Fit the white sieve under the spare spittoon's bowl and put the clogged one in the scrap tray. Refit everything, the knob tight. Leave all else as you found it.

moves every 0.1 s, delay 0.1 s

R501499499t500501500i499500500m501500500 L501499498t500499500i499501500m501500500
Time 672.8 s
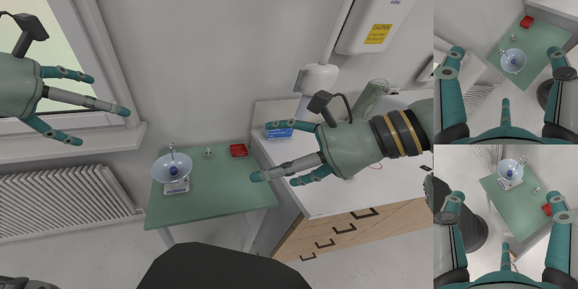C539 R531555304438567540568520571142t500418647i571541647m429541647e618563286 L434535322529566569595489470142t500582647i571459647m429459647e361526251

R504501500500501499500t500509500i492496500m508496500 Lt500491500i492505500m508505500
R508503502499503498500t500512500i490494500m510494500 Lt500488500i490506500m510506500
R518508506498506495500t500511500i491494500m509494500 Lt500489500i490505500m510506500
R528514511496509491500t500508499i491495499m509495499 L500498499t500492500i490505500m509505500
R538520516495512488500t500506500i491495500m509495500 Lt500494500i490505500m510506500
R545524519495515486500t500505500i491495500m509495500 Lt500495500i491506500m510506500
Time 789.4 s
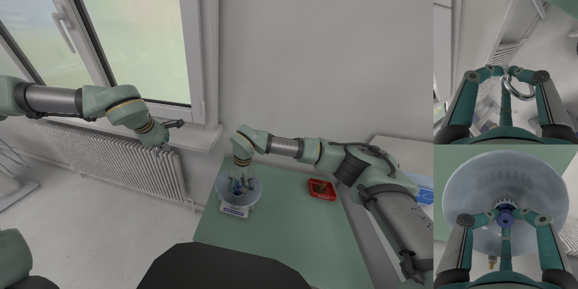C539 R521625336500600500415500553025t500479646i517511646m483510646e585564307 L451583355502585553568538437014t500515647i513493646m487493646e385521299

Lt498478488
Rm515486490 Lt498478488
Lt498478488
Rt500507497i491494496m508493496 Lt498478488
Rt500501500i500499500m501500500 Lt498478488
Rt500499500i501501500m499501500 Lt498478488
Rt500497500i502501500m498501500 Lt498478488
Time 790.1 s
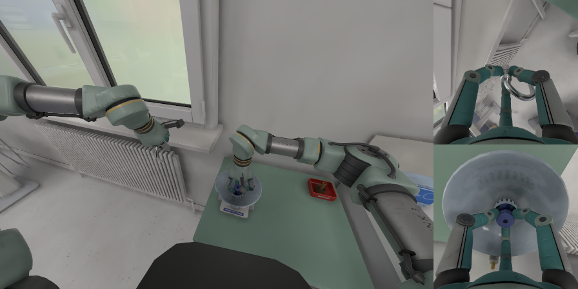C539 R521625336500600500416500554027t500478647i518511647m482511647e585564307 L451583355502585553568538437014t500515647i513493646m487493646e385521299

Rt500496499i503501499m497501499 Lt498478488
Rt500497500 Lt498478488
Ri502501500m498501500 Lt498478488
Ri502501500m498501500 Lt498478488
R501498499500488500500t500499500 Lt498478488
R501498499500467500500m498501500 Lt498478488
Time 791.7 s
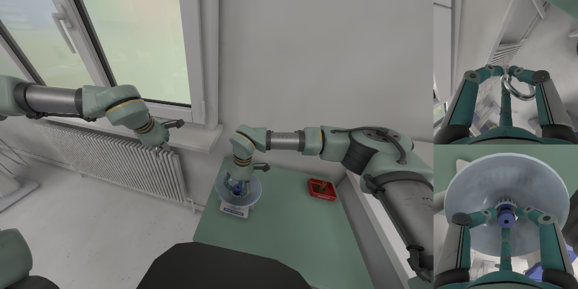C539 R521625336500600500458500409038t500474646i523514647m477513647e584552307 L451583355502585553568538437014t500515647i513493646m487493646e385521299

R501498499501434500500 Lt498478488
R501499499500433500500 Lt498478488
R500499499500433500500 Lt498478488
R501499499500433500500 Lt498478488
R501499498500434501500 Lt498478488
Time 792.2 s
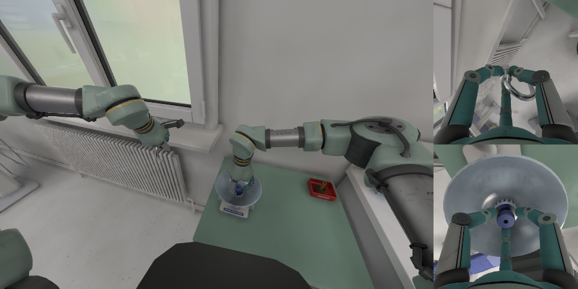C539 R521625336500600500554499416038t500474646i523514647m477513647e582546307 L451583355502585553568538437014t500515647i513493646m487493646e385521299

R501498499500434501500 Lt498478488
R501499498500433501500 Lt498478488
R501499499500433500500 Lt498478488
R501499499500433500500 Lt498478488
R500499499500434500500 Lt498478488
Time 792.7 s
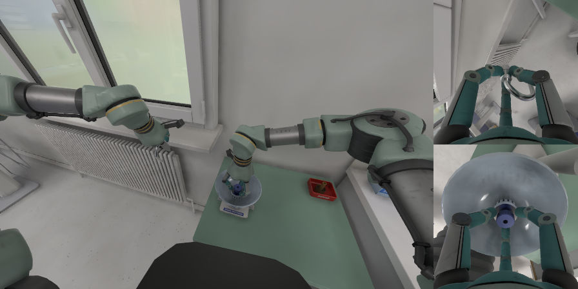C539 R521625336500600500600500500038t500474646i523514647m477513647e581542307 L451583355502585553568538437014t500515647i513493646m487493646e385521299

R500499498500434500500 Lt498478488i485512490
R501498498501433501500 Lt498478488
R501498498500433501500 Lt498478488m522517484
R501499499500433501500 Lt498478488
R501499499500434500500t500504501i495497500m505497500 Lt498478488
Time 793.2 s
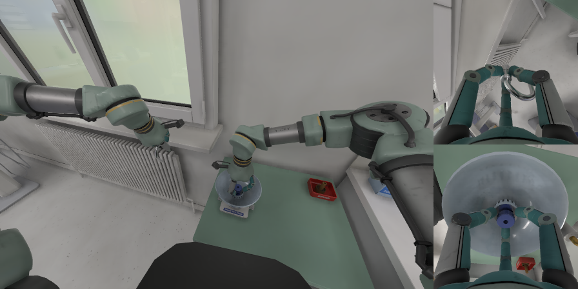C539 R521625336500600500554500584038t500474646i523514647m477513647e580539307 L451583355502585553568538437014t500515647i513493646m487493646e385521299

R501499499500434500500 Lt498478487
R501498499501445500500t500505500i495497500m505497500 Lt498478487
R500499498500466500500t500506500i495497500m505497500 Lt498478487
R501499498t500502499i499499499m505497499 Lt498478488
Rt500504498i496496497m505497497 Lt498478488
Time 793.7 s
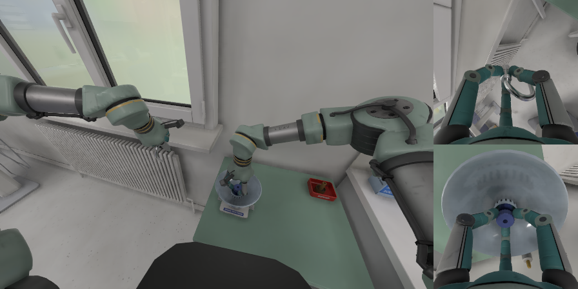C539 R521625336500600500471500596028t500478647i519512647m481511647e578536307 L451583355502585553568538437014t500515646i513493646m487493646e385521299

R501499499500512500500t500509495i489491493m512493493 Lt498478487
R501499498500533500500t500512495i485490492m514492492 Lt498478487
R501498498500553500500i486491493 Lt498478487
R500498498500563500500 Lt498478488
R500498498500566500500m512491494 Lt498478488
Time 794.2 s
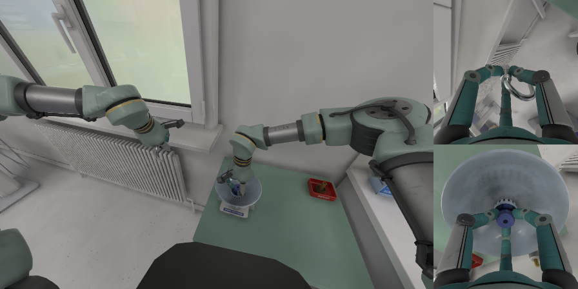C539 R521625336500600500498500600025t500479646i518511646m484511646e579537307 L451583355502585553568538437014t500515646i513493646m487493646e385521299

R500498498501567500500 Lt498478487i484511490
R500498499501567500500t500512495i484490492m514489492 Lt498478487
R500498499500567500500t500513494i483490491m515488491 Lt498478487
R500498499500567500500t500514494i482490491m516488491 Lt498478487m521516484
R500498499500567500500t500515493i481488490m518487489 Lt498478487
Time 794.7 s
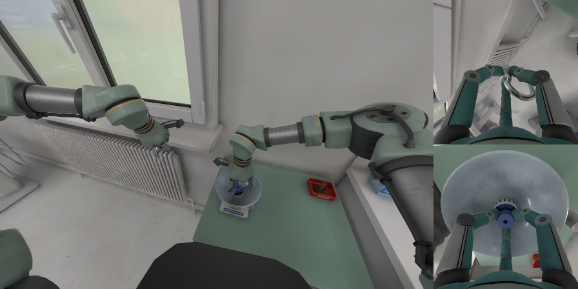C539 R521625336500600500583500556025t500479646i517511646m483511646e580540307 L451583355502585553568538437014t500515646i513493646m487493646e385521299

R500498499500567500500 Lt498478487
R500498499500567500500 Lt498479488
R500498499500567500500 Lt498479488
R500498499500567500500e503514501 Lt498479488
R500498499500567500500 Lt498478488
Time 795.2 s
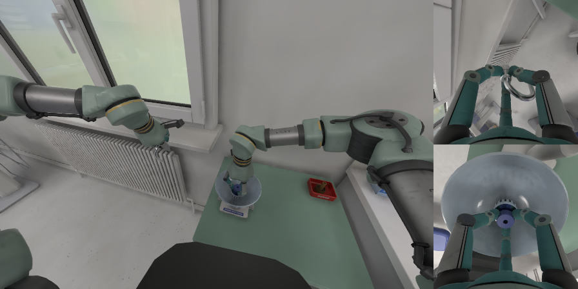C539 R521625336500600499591500459024t500480646i517511646m483511646e581543307 L451583355502585553568538437014t500515646i513493646m487493646e385521299

R501498499500567500500 Lt498478488
R501498499500567499500 Lt498479488
R501498499500567499500 Lt498479487
R501498499500566499500 Lt498478488
R501498499500566500500 Lt498478488
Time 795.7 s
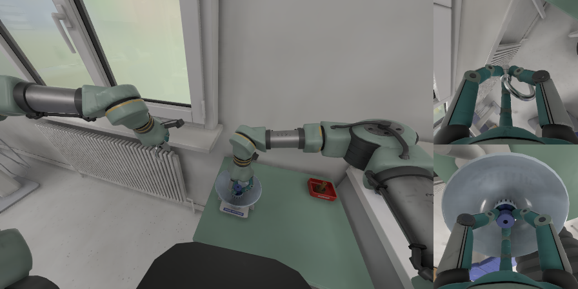C539 R521625336500600499515499401024t500480646i517511646m483511646e583549307 L451583355502585553568538437014t500515646i513493646m487493646e385521299

R501498499501567500500 Lt498479488
R501498499501567500500 Lt498479487
R501498499500567500500 Lt498479488
R501498499500567500500 Lt498479488
R501498499500567500500m517486489 Lt498479488
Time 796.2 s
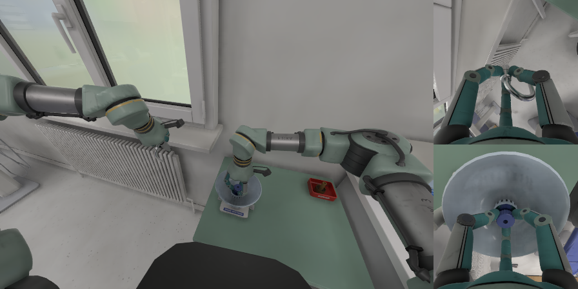C539 R521625336500600500425500434024t500480646i517511646m483511646e584554307 L451583355502585553568538437014t500515646i513493646m487493646e385521299

R501497499500567500500 Lt498479488
R501498499500567500500 Lt498479488
R501498499500567500500 Lt498479488
R501497499500555500500 Lt498479488
R501497498500533500500 Lt498479488
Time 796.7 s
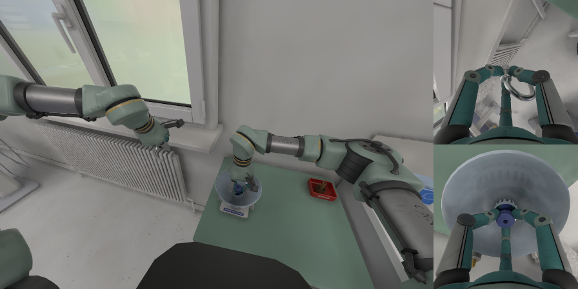C539 R521625336500600500404500528024t500479646i517511646m483510646e585561307 L451583355502585553568538437014t500515646i513493646m487493646e385521299

R501497498500514500500 Lt498479488
Lt498479488
Lt498479488
Lt498479488
Rt500508497i490494495m509493495 Lt498479488
Rt500499500i500499500m501500500 Lt498479488
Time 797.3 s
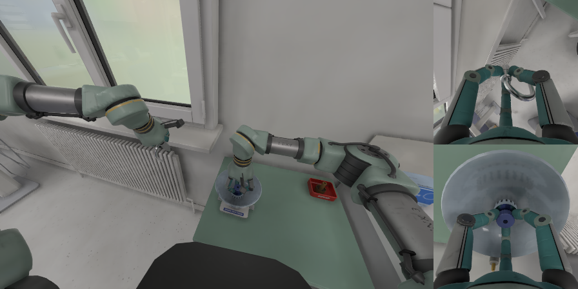C539 R521625336500600500416500555025t500479646i517511646m483510646e585564306 L451583355502585553568538437014t500515646i513493646m487493646e385520299

Rt500498500i501501500m499501500 Lt498479488
Rt500498500i502501500m498501500 Lt498479488
Rt500497499i503501499m497501499 Lt498479488
R501499499t500496500i504502500m496502500 Lt498479488
Lt498479488
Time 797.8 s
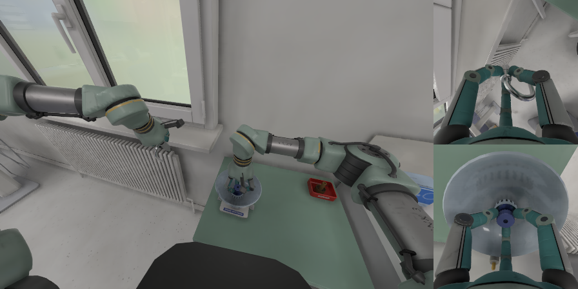C539 R521625336500600500416500555032t500476646i520513646m480512646e585563307 L451583355502585553568538437014t500515646i513493646m487493646e385521299

Ri502501500 Lt498479488
R501499499500488500500i501500500 Lt498479488
R501499499500466500500m499500500 Lt498479488
R501499499501447500500 Lt498479488
R500499498500437501500 Lt498479488
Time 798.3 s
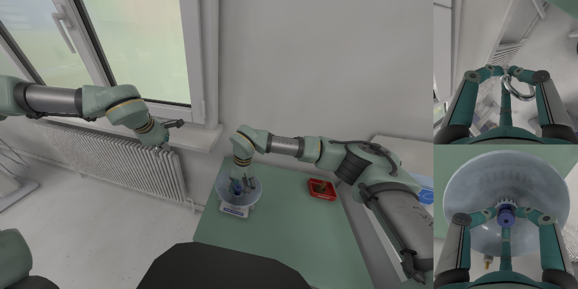C539 R521625336500600500406500535037t500473647i523514647m477514647e585562307 L451583355502585553568538437014t500515646i513493646m487493646e385521299

R500499498500434501500 Lt498479488
R501498498500433500500 Lt498479488
R501498499501433500500 Lt498479488
R501499499500433500500 Lt498479488
R501499499500434500500 Lt498479488
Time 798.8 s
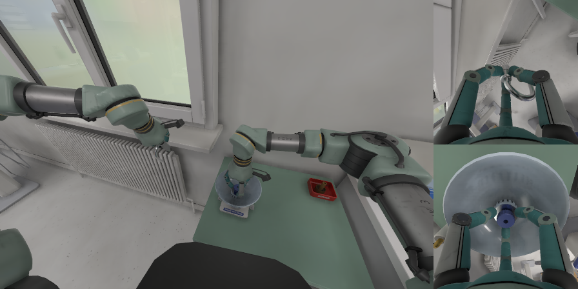C539 R521625336500600500420500441038t500473647i523514647m477514647e584555307 L451583355502585553568538437014t500515646i513493646m487493646e385521299

R501499499500434500500 Lt498479488
R501498499500434501500 Lt498479488
R500499498500433501500 Lt498479488
R500499499500433500500 Lt498479488
R500499498501433500500 Lt498479488
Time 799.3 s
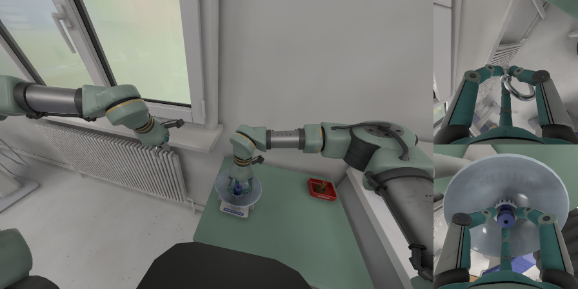C539 R521625336500600499506499400038t500473647i523514647m477514647e583549307 L451583355502585553568538437014t500515646i513493646m487493646e385521299

R501498499500433500500 Lt498479488
R501499498500433501500 Lt498479488
R501499499500433500500 Lt498479488
R501499499500433500500 Lt498479488
R501499499500433500500 Lt498479488
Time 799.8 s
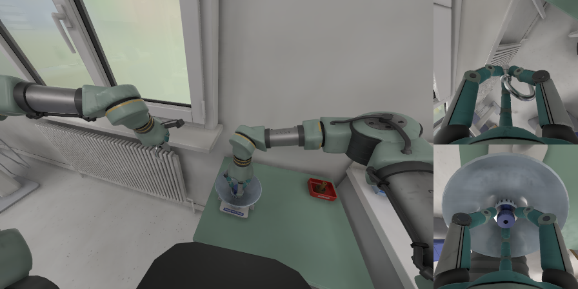C539 R521625336500600500588500452038t500473647i523514647m477514647e581544307 L451583355502585553568538437014t500515646i513493646m487493646e385521299

R501499498500434501500 Lt498479488
R501498498500434501500 Lt498479488
R501499498500433501500 Lt498479488
R501498499500433500500 Lt498479488
R501499499500433500500 Lt498479488
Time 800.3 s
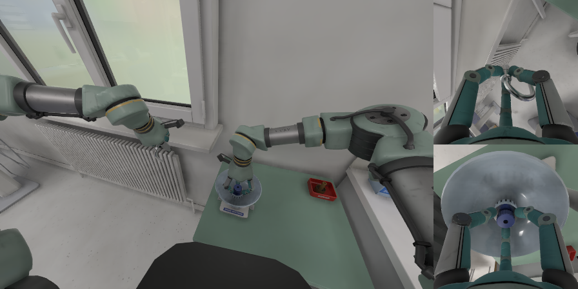C539 R521625336500600500588500548038t500473647i523514647m477514647e580540307 L451583355502585553568538437014t500515646i513493646m487493646e385521299

R501499499501433500500 Lt498479488
R501499499500433501500 Lt498479488
R501499498500433500500t500505500i496497500m505497500 Lt498479488
R501499498500434500500 Lt498479488
R500499499500445500500t500505500i495497500m505497500 Lt498479488
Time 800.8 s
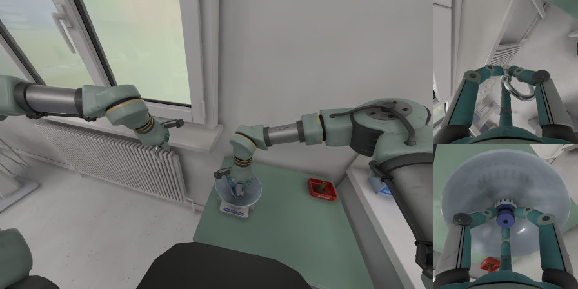C539 R521625336500600500506500600033t500476647i521512647m479512647e579537307 L451583355502585553568538437014t500515646i513493646m487493646e385521299

R500499499500467500500t500505500i495497500m505497500 Lt498479488
R501499499500486500500t500501500i500499500m505497500 Lt498479488
Rt500504498i495496497m506497497 Lt498479488
R501499498500512500500t500510495i488492493m512493493 Lt498479488
R501499498500535500500t500512494i486491492m514492492 Lt498479488
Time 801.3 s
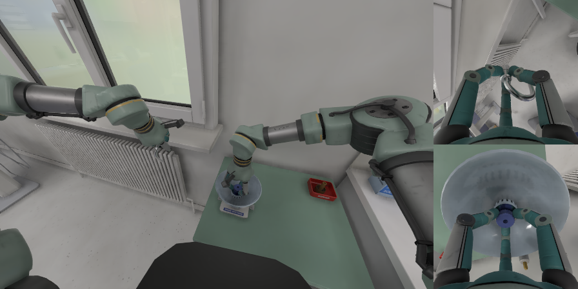C539 R521625336500600500467500595027t500478647i518511647m482510647e578536307 L451583355502585553568538437014t500515646i513493646m487493646e385521299

R501498498500555500500t500511495m513492493 Lt498479488
R500498498500565500500 Lt498479488
R500498498500568500500 Lt498479488
R500498498501569500500i487492494 Lt498479488
R500498499501570500500t500512495i485491492m513489492 Lt498479488
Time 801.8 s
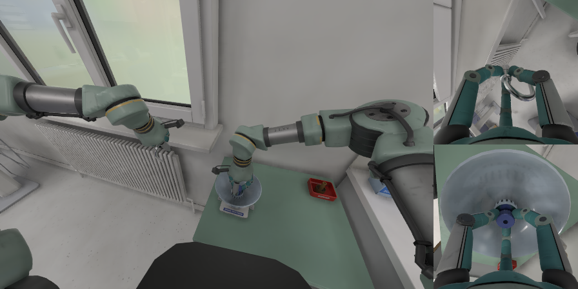C539 R521625336500600500548500588025t500479646i518511646m484511646e579538307 L451583355502585553568538437014t500515646i513493646m487493646e385521299

R500498499500570500500t500510496i487492494m511490494 Lt498479488
R500498499500570500500t500511496i486491493m512490493 Lt498479488
R500498499500569500500t500513495i484490492m514489492 Lt498479488
R500498499501569500500t500514494i482489491m516488490 Lt498479488
R500498499501569500500t500515493i482489490m517487489 Lt498479488
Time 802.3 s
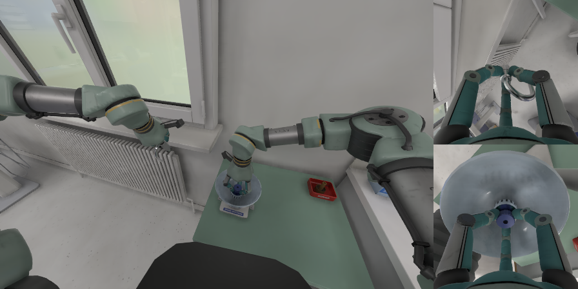C539 R521625336500600499600500502025t500479646i518511646m483511647e580541307 L451583355502585553568538437014t500515646i513493646m487493646e385521299

R500498499500569500500t500513494i484490491m515488491 Lt498479488
R500498499500569500500t500515493i482489490m517487489 Lt498479488
R501498499500570500500 Lt498479488
R501498499500570500500 Lt498479488
R501497499500570500500e505516500 Lt498479488
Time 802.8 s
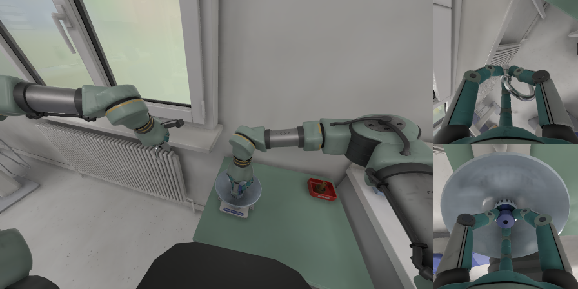C539 R521625336500600499553499415025t500480646i518511646m484511646e582545307 L451583355502585553568538437014t500515646i513493646m487493646e385521299

R501497499500569500500t500512495i485490492m514488492 Lt498479488
R501498499500557500500t500511495i486491493m512489493 Lt498479488
R501498499500535500500t500510495i487492493m511489493 Lt498479488
Rt500511495i486492493m512488492 Lt498479488
Rt500513494i484491491m514487491 Lt498479488
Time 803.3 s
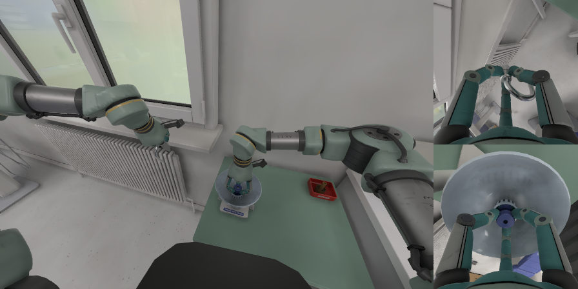C539 R521625336500600499474499403025t500479646i518510646m483511647e584551307 L451583355502585553568538437014t500515646i513493646m487493646e385521299

Rt500514494i482490491m515486490 Lt498479488m522516484
Rt500515493i481490490m516486489 Lt498479488
R501497499500507500500t500522488i473485482m525481481 Lt498479488
R501497500500520500500t500528484i467481475m531478475 Lt498479488
R501497499500532500500t500528483i467481474m531477473 Lt498479488
R501497499500538500500m530477474 Lt498479488
